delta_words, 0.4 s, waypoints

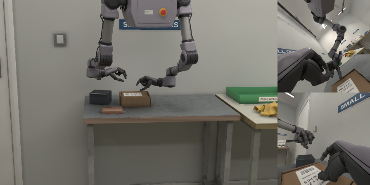R 11 547 2613, -81 58 -8, -48 -58 66, 21, tips 9 19 125, 22 66 125, 5 44 74, -11 40 66, -27 38 60. L -99 487 2589, 77 63 14, -63 78 -3, 13, tips 15 -33 125, 22 -60 125, 5 -61 125, -11 -40 66, -27 -37 59. Base. Camera 671, 0 22 98, 100 -1 0

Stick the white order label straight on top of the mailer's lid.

R right 45 up 44 away 4 tipaway 0 close 8t506508499i500500500m500500500r500500500l500500500 L right 1 open 1t500500500i500500500m500500500r500499499l500500499 B500500500
